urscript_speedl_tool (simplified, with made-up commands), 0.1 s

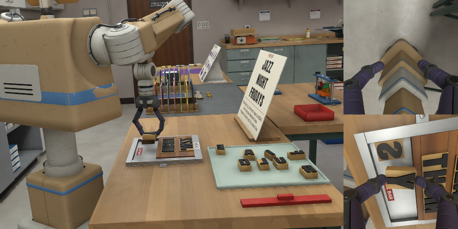R -107 403 1336, 1 100 0, 98 -1 -20, 45, tips 0 -31 146, 0 31 146. L -487 350 1527, 0 100 1, 97 0 25, 56, tips 0 37 146, 0 -36 147. Base. Camera 467, -1 25 97, 100 6 0

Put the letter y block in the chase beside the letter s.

right: speedl(in_tool([0.006, -0.042, 0.006, -0.03, -0.03, -0.52]), a=5)
right: rq_move(194)
right: set_thumb([0.000, 0.000, 0.000])
right: set_index([0.000, 0.000, 0.000])
left: speedl(in_tool([0.000, 0.000, 0.000, 0.00, 0.00, 0.00]), a=5)
left: rq_move(142)
left: set_thumb([0.000, 0.000, 0.000])
left: set_index([0.000, 0.000, 0.000])
set_base([0.000, 0.000, 0.00])
